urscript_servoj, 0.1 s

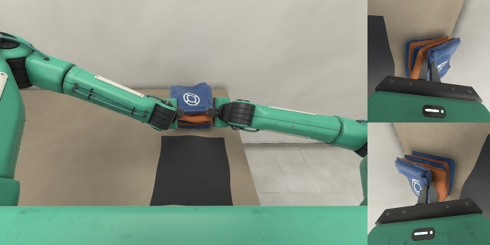R joints 65 48 -82 126 -151 64 -11, 572 -113 921, 67 30 -67, -71 -1 -71, 6. L joints 99 24 -119 121 32 -67 26, 569 28 918, 70 -18 -69, 71 1 71, 7. Torso joints 623. Base. Head 0 52. Camera 130 -1 1407, 61 0 -79, 0 -100 0
servoj([1.1259, 0.8327, -1.4316, 2.2052, -2.6414, 1.1233, -0.1946]) # right
rq_move(242) # right
servoj([1.7241, 0.4199, -2.0853, 2.1194, 0.5610, -1.1701, 0.4508]) # left
rq_move(240) # left
set_torso([0.623])
set_base([0.000, 0.000, 0.0000])
set_head([-0.0011, 0.9066])

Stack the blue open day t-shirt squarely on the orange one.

servoj([1.1091, 0.8351, -1.4367, 2.2091, -2.6644, 1.1201, -0.1866]) # right
rq_move(245) # right
servoj([1.7055, 0.4156, -2.0907, 2.1209, 0.5384, -1.1802, 0.4626]) # left
rq_move(245) # left
